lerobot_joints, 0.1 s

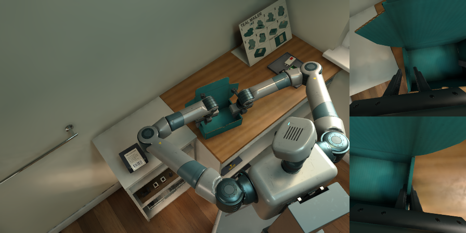R joints 86 32 -101 117 -112 79 -91, 569 -112 17, 23 0 -97, -1 -100 0, 9. L joints 86 31 -90 117 -108 92 -95, 571 114 80, 23 6 -97, -1 -100 -7, 40. Torso joints 692. Base. Camera -187 477 1455, 53 -15 -84, -39 -92 -9
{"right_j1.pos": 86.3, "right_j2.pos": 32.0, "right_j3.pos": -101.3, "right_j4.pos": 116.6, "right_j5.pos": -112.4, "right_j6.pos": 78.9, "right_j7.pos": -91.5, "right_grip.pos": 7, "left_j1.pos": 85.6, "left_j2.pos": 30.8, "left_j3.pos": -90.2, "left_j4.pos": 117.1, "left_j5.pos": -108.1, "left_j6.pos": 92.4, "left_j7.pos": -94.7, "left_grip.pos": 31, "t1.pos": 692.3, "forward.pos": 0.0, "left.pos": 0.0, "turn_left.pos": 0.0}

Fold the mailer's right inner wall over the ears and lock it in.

{"right_j1.pos": 86.2, "right_j2.pos": 31.9, "right_j3.pos": -101.4, "right_j4.pos": 116.4, "right_j5.pos": -112.4, "right_j6.pos": 78.8, "right_j7.pos": -91.5, "right_grip.pos": 5, "left_j1.pos": 90.3, "left_j2.pos": 26.5, "left_j3.pos": -92.1, "left_j4.pos": 113.9, "left_j5.pos": -104.6, "left_j6.pos": 100.1, "left_j7.pos": -95.5, "left_grip.pos": 31, "t1.pos": 692.3, "forward.pos": 0.0, "left.pos": 0.0, "turn_left.pos": 0.0}
